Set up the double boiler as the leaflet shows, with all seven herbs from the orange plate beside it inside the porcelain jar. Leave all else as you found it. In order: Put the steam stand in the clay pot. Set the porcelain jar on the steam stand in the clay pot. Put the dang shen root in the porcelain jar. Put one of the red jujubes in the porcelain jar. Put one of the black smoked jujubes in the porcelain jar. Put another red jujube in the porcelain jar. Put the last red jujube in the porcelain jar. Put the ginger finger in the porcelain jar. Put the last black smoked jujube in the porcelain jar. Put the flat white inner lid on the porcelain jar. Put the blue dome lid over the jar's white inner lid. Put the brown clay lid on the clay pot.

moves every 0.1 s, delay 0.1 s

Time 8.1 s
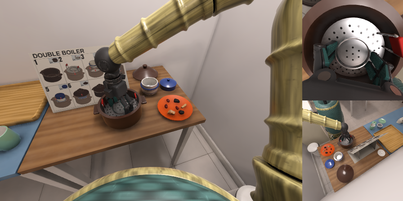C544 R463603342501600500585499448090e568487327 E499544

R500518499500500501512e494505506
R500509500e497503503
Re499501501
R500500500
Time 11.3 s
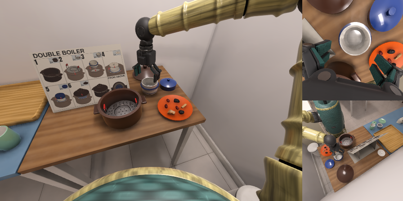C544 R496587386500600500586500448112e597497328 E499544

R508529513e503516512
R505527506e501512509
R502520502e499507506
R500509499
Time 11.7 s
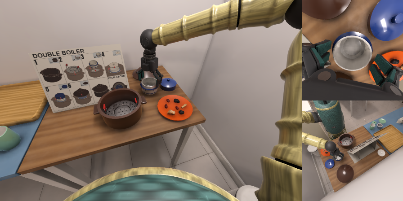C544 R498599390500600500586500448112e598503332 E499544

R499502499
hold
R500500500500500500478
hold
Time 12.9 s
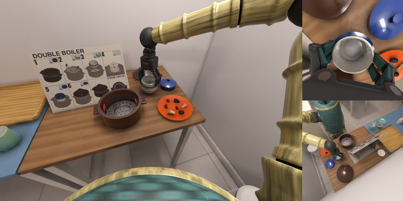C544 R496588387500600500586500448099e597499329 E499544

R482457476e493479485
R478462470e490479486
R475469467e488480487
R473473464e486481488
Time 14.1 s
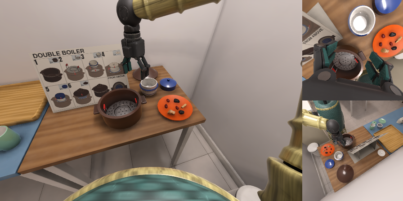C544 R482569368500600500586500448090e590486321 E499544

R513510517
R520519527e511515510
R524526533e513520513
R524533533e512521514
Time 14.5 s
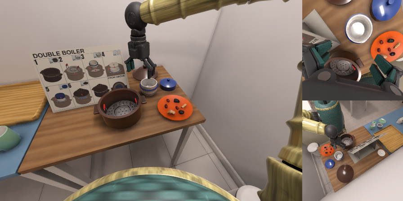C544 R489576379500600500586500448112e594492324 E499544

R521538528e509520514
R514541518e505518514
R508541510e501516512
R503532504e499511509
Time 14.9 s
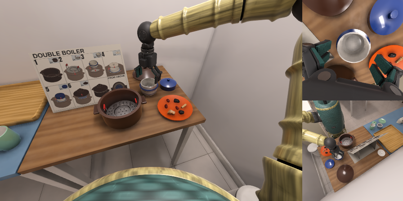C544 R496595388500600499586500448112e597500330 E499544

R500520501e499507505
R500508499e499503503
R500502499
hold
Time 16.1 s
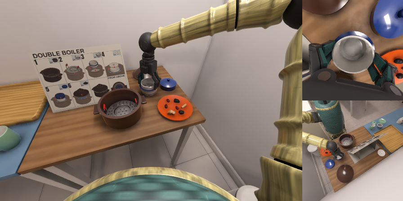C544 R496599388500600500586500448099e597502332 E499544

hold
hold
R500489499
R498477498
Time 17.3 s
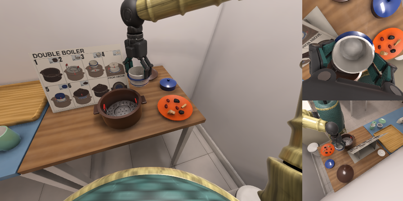C544 R481568367500600500585500448099e590485320 E499544

R470490459e481484490
R470497459e479486492
R470506460e478489495
R473514463e478492498
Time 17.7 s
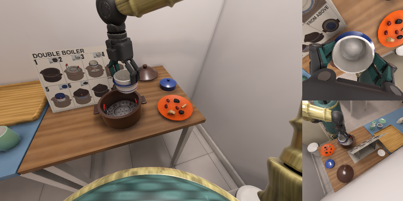C544 R469567350500600500585500448099e581479316 E499544

R480520473e481497501
R489521484e487501504
R496515494
R499507499
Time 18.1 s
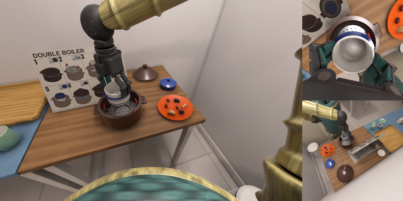C544 R463575341500600500585500448099e575478317 E499544

hold
hold
hold
R500507500
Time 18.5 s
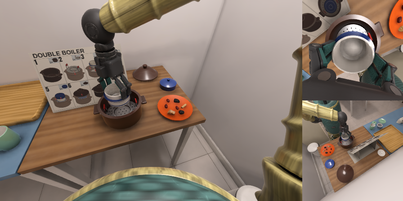C544 R463575342500600500585500448099e575479317 E499544

R500516500
R499524500e494506508
R500528499e494508510
R500528499e494508509
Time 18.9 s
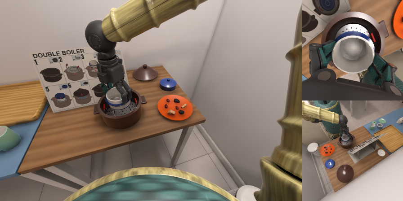C544 R463585342500600500585500448099e573481320 E499544

R500523500e494506508
R500517500e495504506
R500513500500500500513e496503504
R500506499
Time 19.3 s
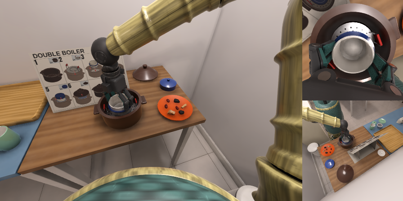C544 R463594342500600500585500448104e570483323 E499544

hold
hold
hold
hold
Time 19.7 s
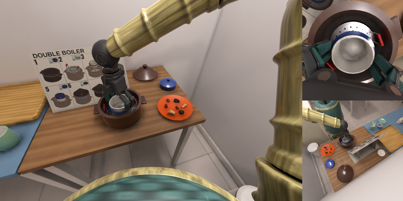C544 R463594341500600500585500448112e570483323 E499544

R500489500
R502478500500501500500
R511473500500504500500e517492488
R524476501500505500500e528494487
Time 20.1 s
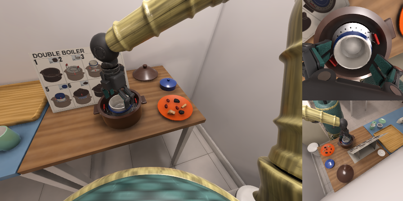C544 R465586342500600500584500446112e574481320 E499544

R539484502500506500500e539495484
R549491502500507500500e546498482
R553499502500507500500e549502483
R554504503500507499500e547504483
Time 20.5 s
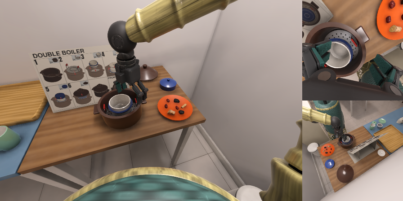C544 R487582343499600500578501437112e593480313 E499544

R554509503500507499500e545506483
R553512502500508499500e544509483
R552515502499508499500e542511484
R551518503499507499500e540512484
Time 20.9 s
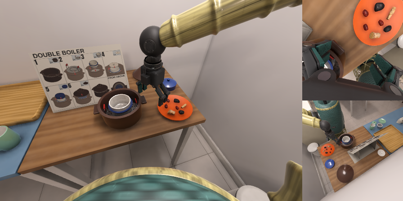C544 R510588344500600500570500429112e612484305 E499544

R545518502500506499500e535511485
R536515502500505499500e528510488
R521509501500503499500
R509504501
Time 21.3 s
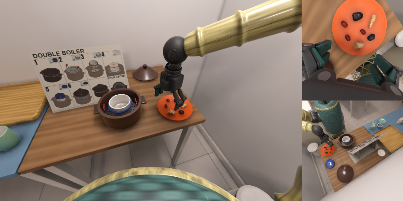C544 R522593344499600500566500425112e625488300 E499544

R502501500
hold
hold
R509500504500500500460
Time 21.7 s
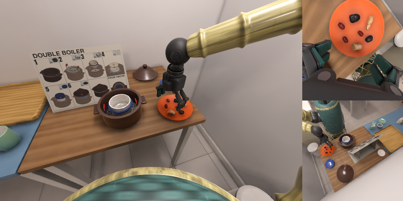C544 R523593344500600500566500425112e625488300 E499544

R519500508500500500460
R531503513500500500460e526515491
R538507516500500500460e531520490
R539514517500500500460e529521491
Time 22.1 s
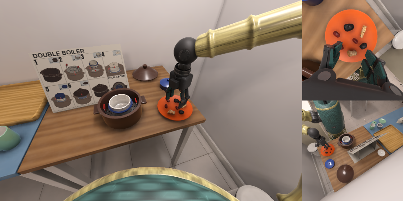C544 R537595350500600500566500425044e635494296 E499544

R535521515501500500467e523520495
R523527510e513516502
R511528504e504511507
R503523501500500499500e498507509
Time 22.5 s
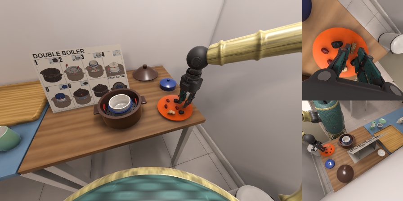C544 R546605354499600500566500425023e642502296 E499544

R500515500
R499507500
hold
hold
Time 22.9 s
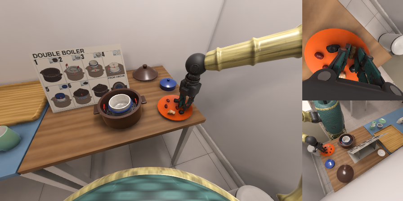C544 R546609354500600500566500425023e641502298 E499544

R500502500500500500486
hold
hold
hold
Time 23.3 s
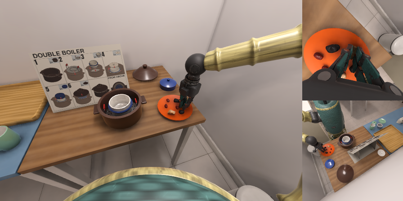C544 R546609354501600500566500425012e641502298 E499544

hold
R499501500500500501497
R499501500500500501497
R499501500500500500497
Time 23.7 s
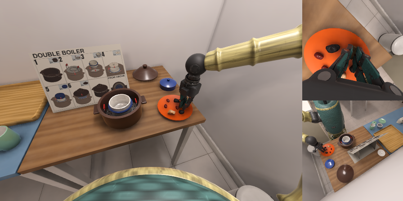C544 R546609354500600500566500425012e641502298 E499544

R499501500500500500505
hold
R500501499
hold
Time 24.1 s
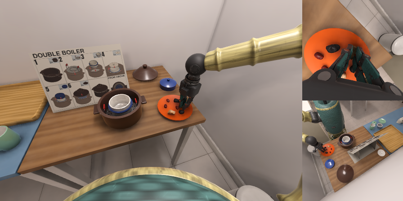C544 R546609354500600501566500425012e641502298 E499544

hold
R500489500
R499476500499499500500e502495491
R493466498500498500500e499492491
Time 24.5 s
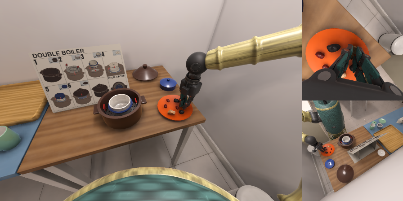C544 R546602354500600500567500426012e642501296 E499544

R484465497500496500500e493487495
R470468496500494500500e480481503
R457473494500494500500e469479512
R449479492500494499500e462479518
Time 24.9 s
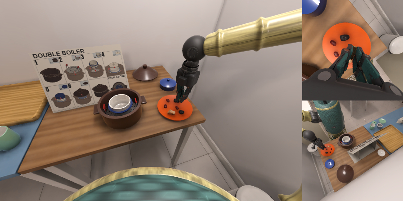C544 R531589352500600501573500431012e634493296 E499544

R446484492500494500500e460481520
R445488492500494501500e458484521
R445491492499494501500e457485520
R444493492500493501500e455487520
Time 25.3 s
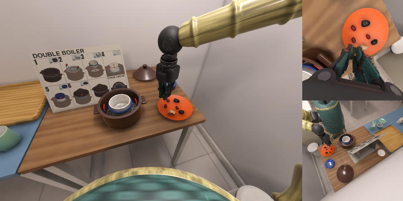C544 R511585349501600500578499437012e615485305 E499544

R444495492500493501500e455490520
R444496492500494501500e454491519
R444497492500494501500e452493518
R444498492500494501500e452495517
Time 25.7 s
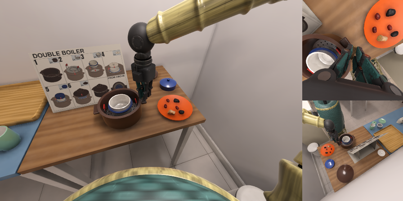C544 R487583345501600500584500445012e595481313 E499544

R445499492500494501500e452498516
R450500493500494501500e456500514
R459501495500495501500e464501511
R475501497e478501506
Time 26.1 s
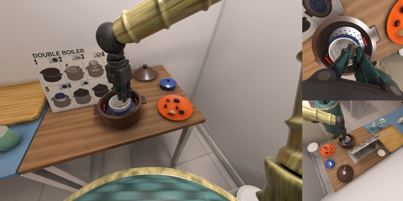C544 R464583342501600500588499453012e576480319 E499544

R490501499
R498500500
hold
hold
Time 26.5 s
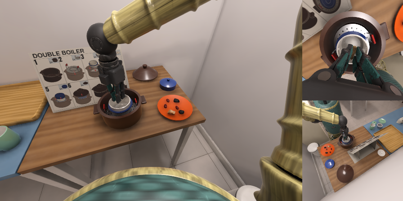C544 R463583342500600500588500453012e573480319 E499544

R499504500
R499508500
R498510500
R499510500
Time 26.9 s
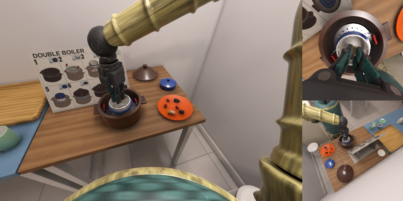C544 R462586342500600500588500453012e572481320 E499544

R499514500e496505506
R500519500e495507508
R500527500e492508510
R500532499e490508510
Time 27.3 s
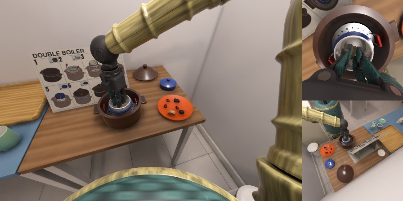C544 R462596342500600500588500453012e570483323 E499544

R500528499e490507508
R500518500500500500510e494505506
R500508500500500500509
hold
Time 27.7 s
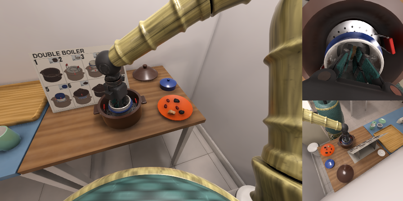C544 R462603342500600500588500453022e567486326 E499544

hold
hold
hold
R500489500
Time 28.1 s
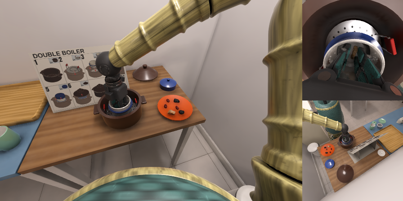C544 R462603342500600500588500453021e567486326 E499544

R500477500
R500466499500499500500e512492490
R500462499500497500500e514494491
R503462501500496500500e516494491
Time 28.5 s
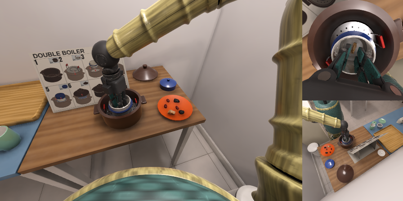C544 R463590342500600500589500455021e571482322 E499544

R508466501500495500533e518495491
R522473504500493500500e529499492
R536481506500492500500e541504492
R547490508500492500500e548509493
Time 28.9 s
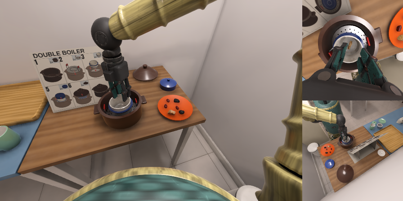C544 R474577343499600500594501465054e584481318 E499544

R550499508500491499500e549513494
R549507509500491499500e547516495
R548514509500491499500e545518495
R547519509500491500500e543520496
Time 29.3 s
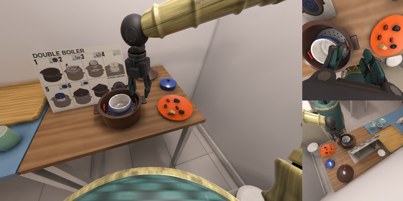C544 R493580347500600500597500476054e605488315 E499544

R545523509500491500500e541522496
R544527509500492499500e538524497
R541530508500492499500e534524497
R534528507500492499500e528522498
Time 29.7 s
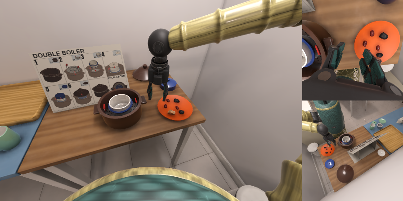C544 R514593351499600500600501490054e622499314 E499544

R527524505500494499500
R516514503500497499500
R506506501
R501501500
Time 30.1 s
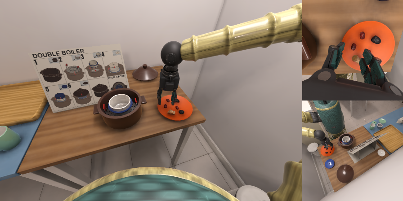C544 R520598352500600500600500495054e628504313 E499544

hold
R500500500
hold
hold
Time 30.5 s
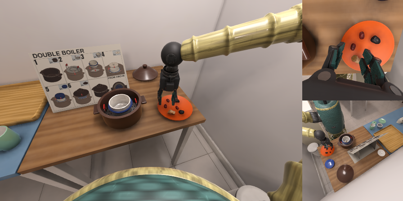C544 R520598352500600500600500494054e628504313 E499544

hold
R500506503500499500472
R500513506
R500520505500499500500e499510510
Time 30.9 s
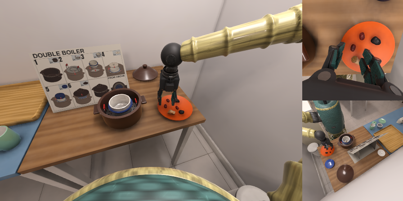C544 R520602354500600500600500495027e628504314 E499544

R499522502
R499518500
R499511500
R500505500
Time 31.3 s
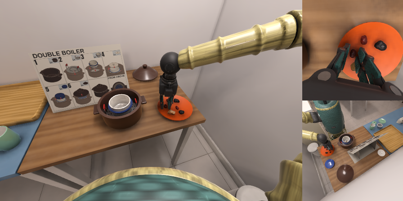C544 R520609354500600500600500496026e627507318 E499544

hold
hold
R500500500500500500484
hold
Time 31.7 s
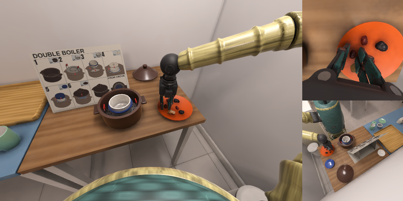C544 R520609354500600500600500496017e627508318 E499544

hold
hold
hold
hold
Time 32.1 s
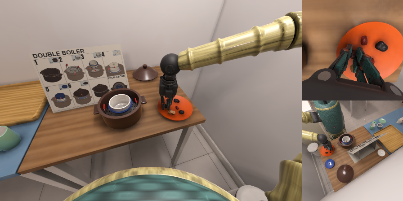C544 R520609354500600500600500496015e627508318 E499544

R499488500500499500500
R498475500500498500500e504494492
R493464498500495500500e501491491
R486461497500491500500e494488494
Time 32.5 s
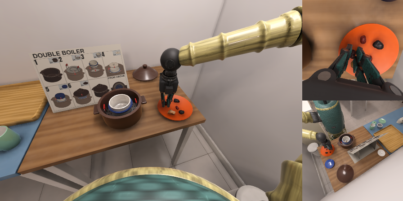C544 R518598354500600500600500501015e627505315 E499544

R472463494500488500500e481484502
R459468492500488500500e470483510
R451476490500487500500e461484515
R448482489500487500500e457487517
